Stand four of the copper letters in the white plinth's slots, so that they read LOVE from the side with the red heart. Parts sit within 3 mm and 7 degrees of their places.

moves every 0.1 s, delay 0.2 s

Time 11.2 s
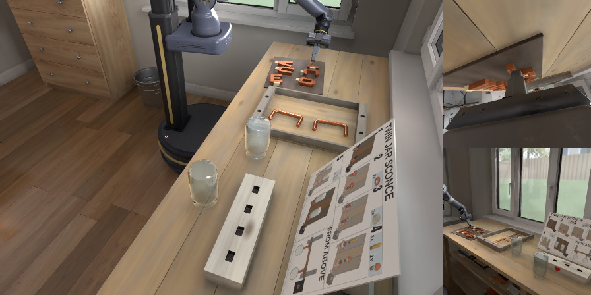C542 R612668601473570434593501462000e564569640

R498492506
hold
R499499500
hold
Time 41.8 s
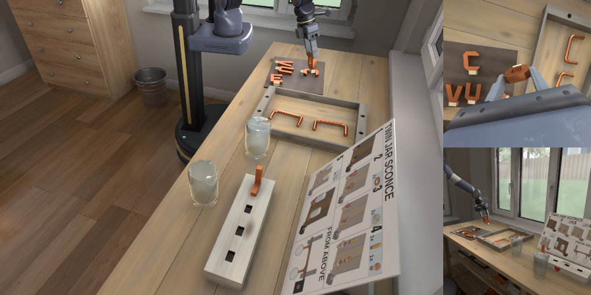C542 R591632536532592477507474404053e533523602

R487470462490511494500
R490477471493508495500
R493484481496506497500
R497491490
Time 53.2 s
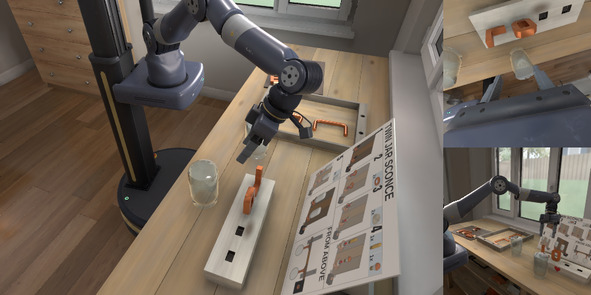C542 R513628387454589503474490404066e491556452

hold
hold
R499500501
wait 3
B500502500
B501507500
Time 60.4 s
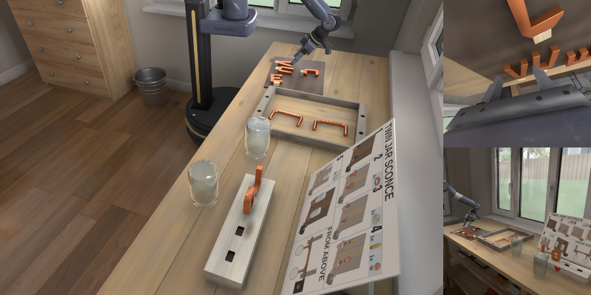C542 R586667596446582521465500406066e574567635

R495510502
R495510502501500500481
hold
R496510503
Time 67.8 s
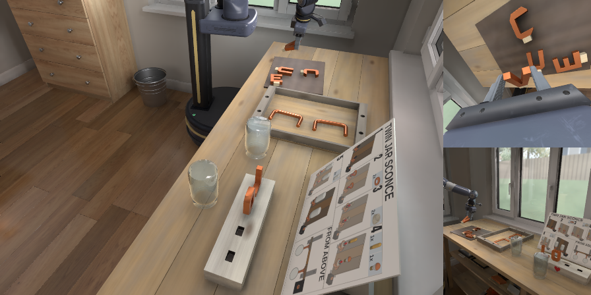C542 R586637581512594533467535412057e548547632

R494477482498503482500
R492476481497503483500
R491474479496503483500
R490472476496502483500
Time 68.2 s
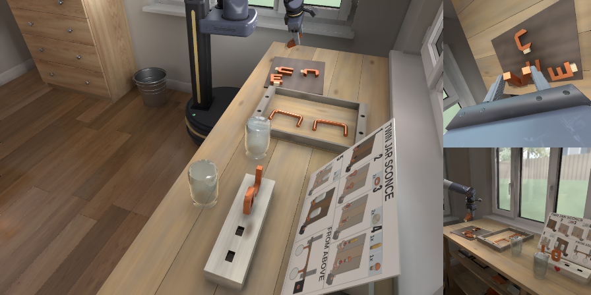C542 R583627572537588529473540413057e539545631

R488470473496502484500
R488471471496502486500
R491477476497501490500
R495485484498500494500
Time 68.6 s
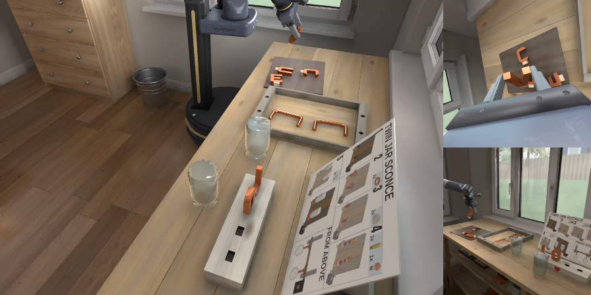C542 R579615560558578522479540411057e531546628

R498492493499500497500
hold
hold
hold
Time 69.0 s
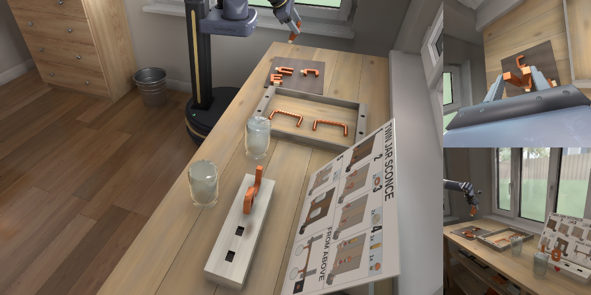C542 R577611556563575520481540410057e529549626

hold
hold
hold
R501499502
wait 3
B500499500
B500495500
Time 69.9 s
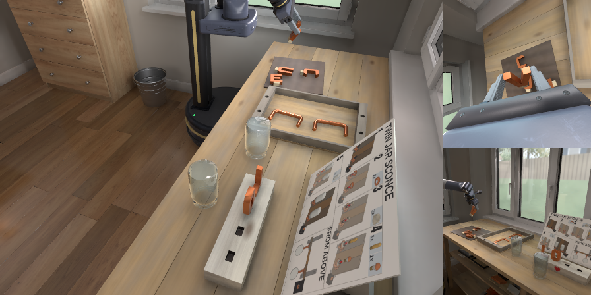C542 R578611556562575520481540410057e529549626

B499489500
B499482500
B498477500
B498471500
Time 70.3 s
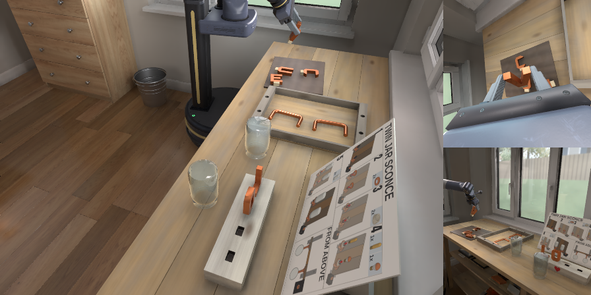C542 R576611552562575520481540410057e528549622

B498466501
B498461501
B497456500
B497451500
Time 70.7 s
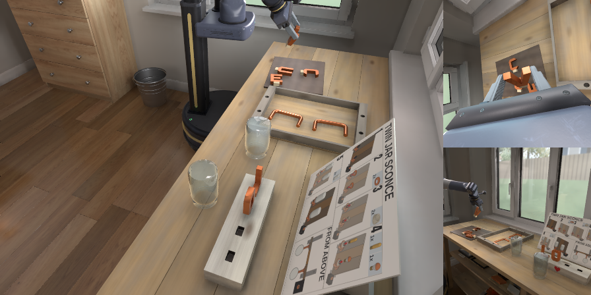C542 R572611538562575521482540410057e524549608

B497446500
B496442501
B496439501
B496437500
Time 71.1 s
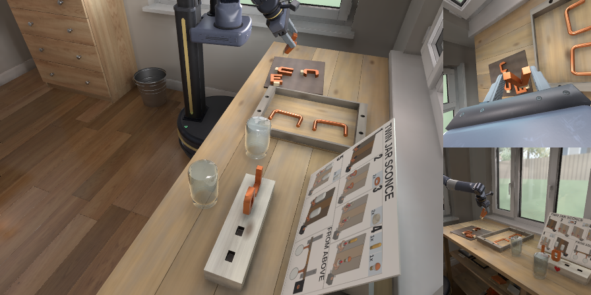C542 R565611517562575521482540410057e517549586

B496434500
B495431501
B495428501
B495427500
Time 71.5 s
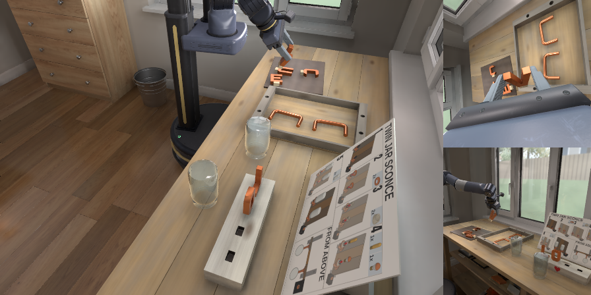C542 R557611490562575521482540410057e508549559

B496426500
B496426501
B495427501
B495427501
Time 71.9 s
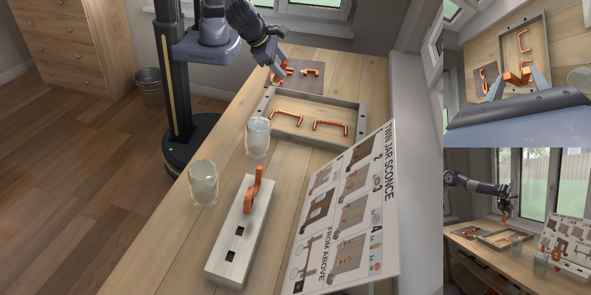C542 R547611459562575521482540410057e498549529

B495427500
B496429500
B496430501
B496433501
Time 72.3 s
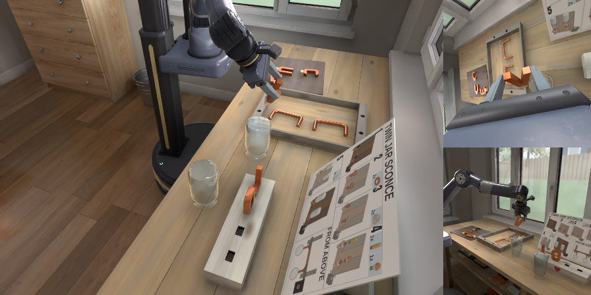C542 R537611429562575521482540410057e489549499

B495435500
B496439500
B496443501
B497447501
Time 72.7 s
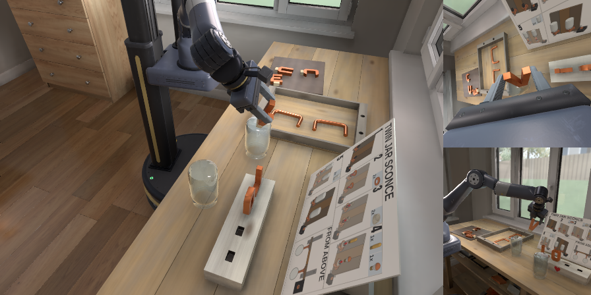C542 R529611402562575521482540410057e480549472

B497451500
B497456500
B497461500
B498466500
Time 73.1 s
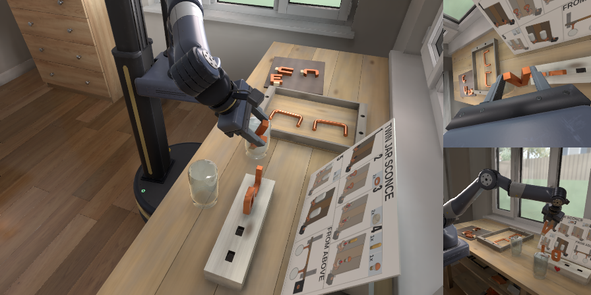C542 R523611382562575521482540410057e474549451

B498471500
B499477501
B499483501
R500499501 B499488500
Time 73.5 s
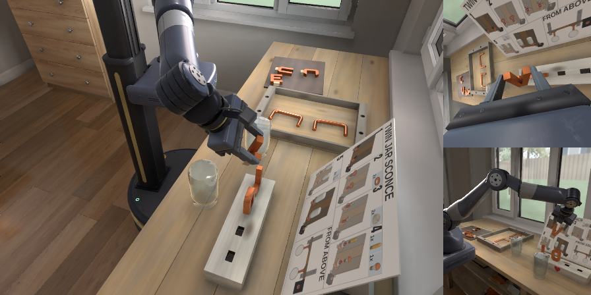C542 R519611369562575521482540410057e470549439

hold
hold
hold
hold
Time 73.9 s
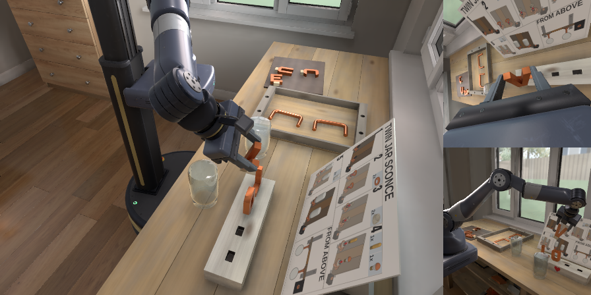C542 R518611367562575521482540410057e469549436

hold
R491505497496501500500
R481511493492503500500
R471519489488506500500
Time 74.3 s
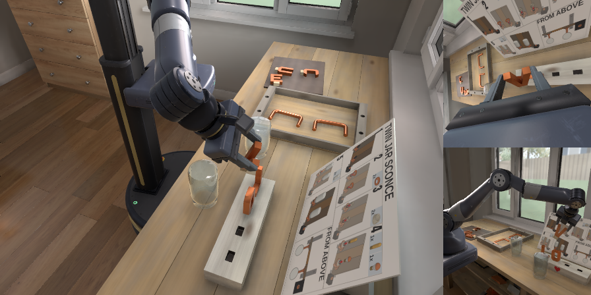C542 R517612366562576519482538409057e468548436

R466525488484507500500
R467528491483508498500
R474529495483508495500
R485529497485507492500
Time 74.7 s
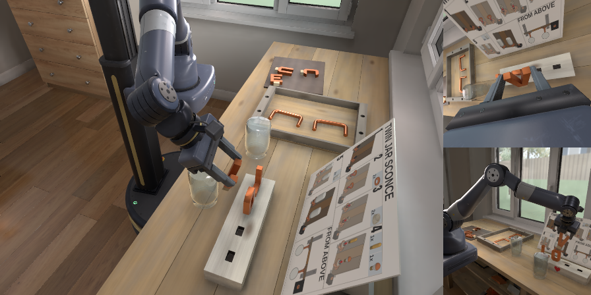C542 R504622361564577497473519406057e462542440

R493528498487506489500
R499523497489505488500
R503518496491503489500
R505514495494502493500
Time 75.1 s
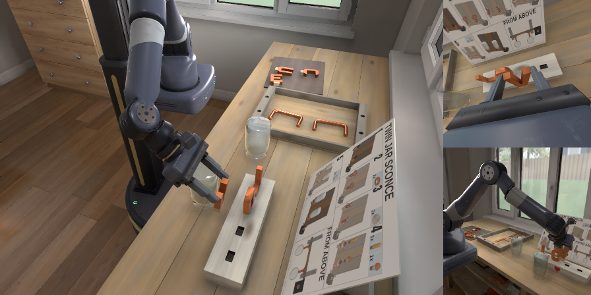C542 R499634360573564476465504406057e457543440

R506512496497501496500
R505506499
hold
hold
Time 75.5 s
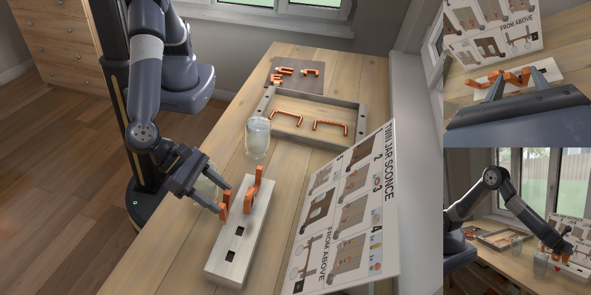C542 R501639358577557471463502407057e457547436

hold
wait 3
R509501498500501500500
R517503495
R520506493
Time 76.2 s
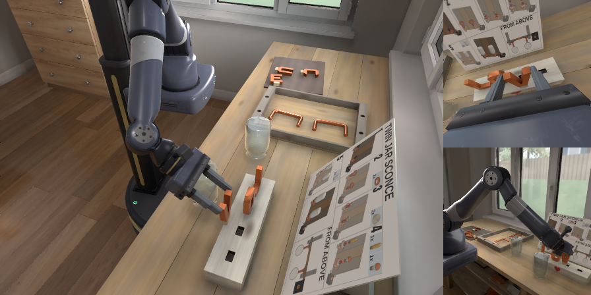C542 R503639357577557470463502407057e458548436

R518508494
R512508496
R507506499
R502506500
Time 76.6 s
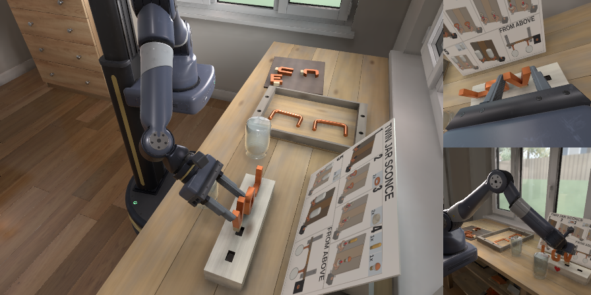C542 R510643355576557470463502407057e462551434

R500506501
R499507501
R500508501
R500509501
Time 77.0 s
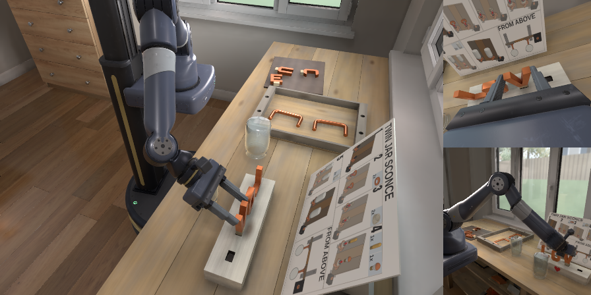C542 R510646354576557470463501407057e462553432

R500508501
R500505501
hold
R500501501500500501500
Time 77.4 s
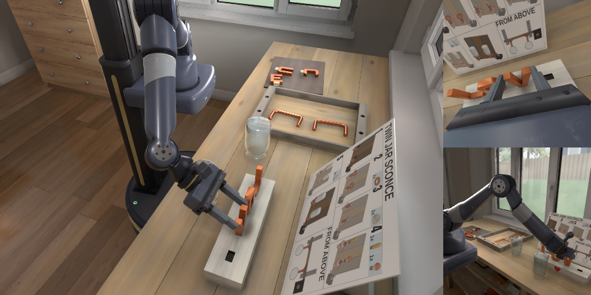C542 R510649354577557470463501407057e462555431

hold
R500499501500500500500
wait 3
R500499500500500500510
R500499500500500500507
R500500501
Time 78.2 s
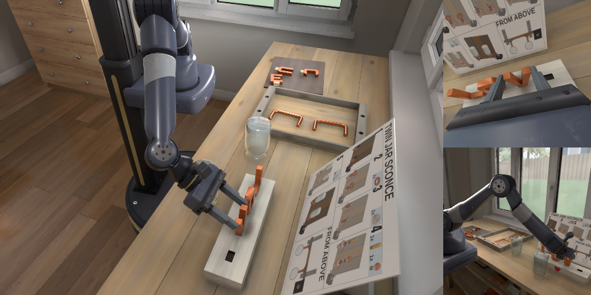C542 R510649354577557470463501407057e462555431

hold
hold
hold
R494493503
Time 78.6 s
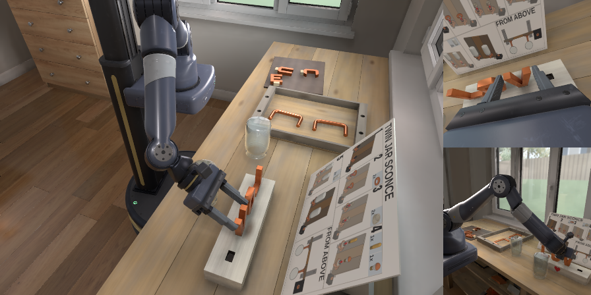C542 R510649354577557470463501407064e462555431

R488485507500500501500
R489476517501497502500
R497471527502493504500
R513473534502489506500
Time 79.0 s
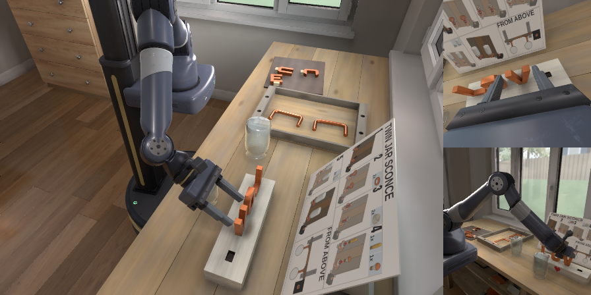C542 R507643358576558472464501407064e460550435

R527479540503486508500
R535486543504484509500
R536490543504484509500
R535494543504485509500
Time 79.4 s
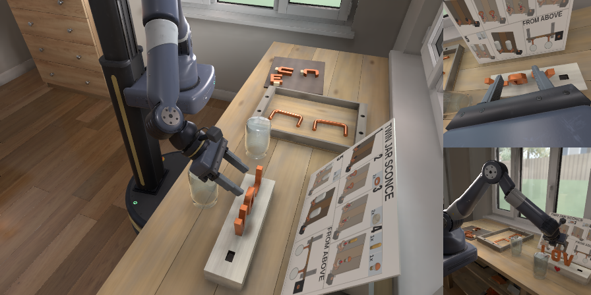C542 R517634374573567489483503402064e466539444

R534496543504486510500
R534500544504486510500
R534502544504486509500
R533504544504487509500
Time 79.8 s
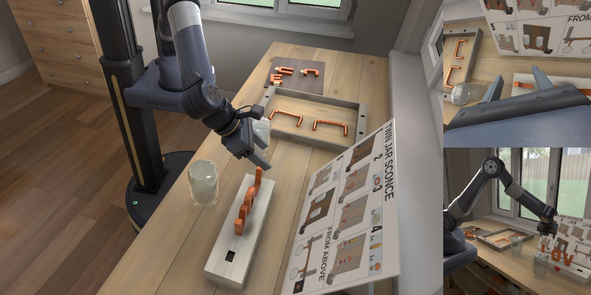C542 R532633392563577508504507400064e476534451

R531506544504487510500
R530508546503487510500
R529509546503487509500
R528509546502488509500
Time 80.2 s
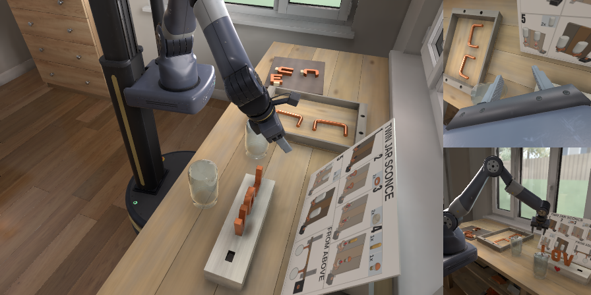C542 R546635411548584524521515403064e486533456

R526509546502488509500
R524509548502487510500
R523509549501487510500
R520508549500487509500
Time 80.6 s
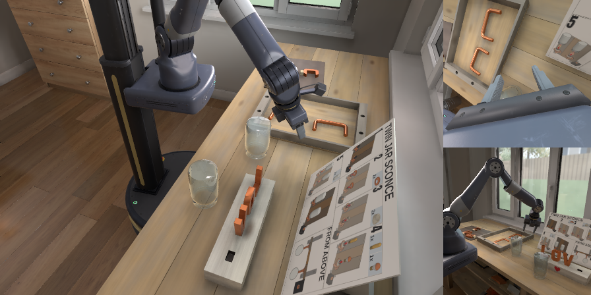C542 R557640431530589534537522410064e497534462

R517507550500487509500
R516507551499487510500
R514507550498486510500
R512506551498486510500
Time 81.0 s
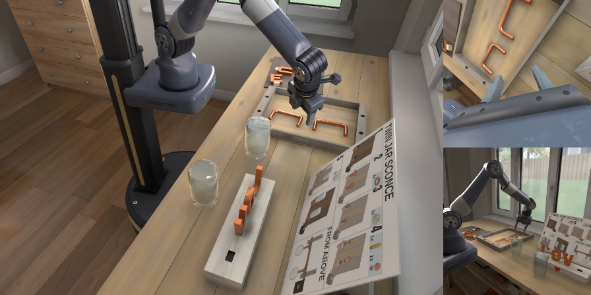C542 R565643453510592537550528418064e508536471

R509505551497486509500
R507505551495486509500
R505505552494486509500
R503504552493486508500
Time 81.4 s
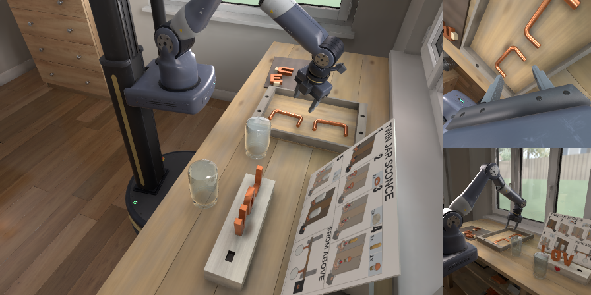C542 R570646475488594532562532429064e517538483

R502503552492486507500
R501503551491486506500
R499503551491486505500
R497503550490486504500
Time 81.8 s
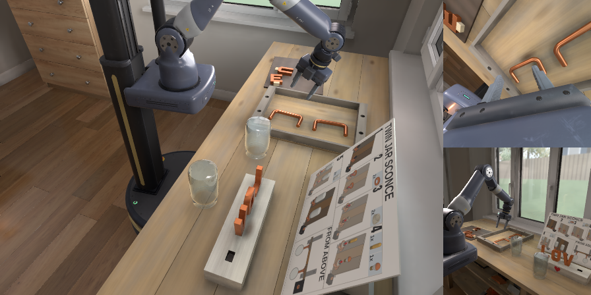C542 R571648497472595516573532439064e523539498

R497503549489486503500
R496504549488486502500
R495504548488486501500
R494505548487487500500
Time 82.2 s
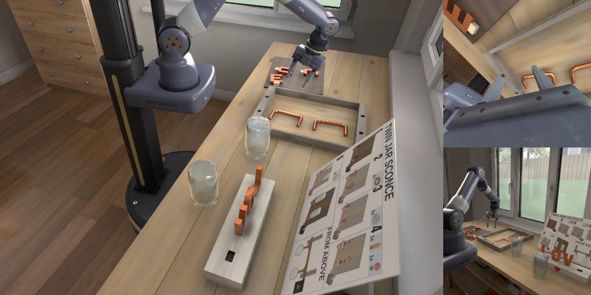C542 R570650519466594494583527451064e525541516

R493507548487487499500
R492508548487487498500
R492508547488487496500
R490510547488487495500
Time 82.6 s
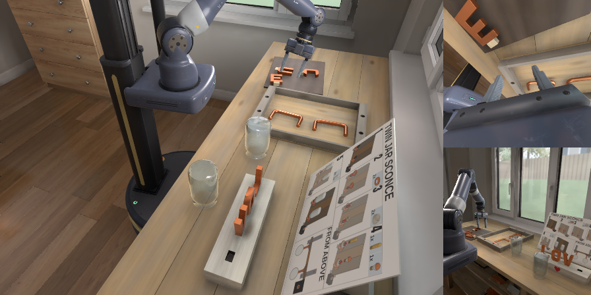C542 R568653539470590469592518464064e525545535

R489511545488488495500
R489511540490489495500
R490511533492491495500
R492510520495494496500
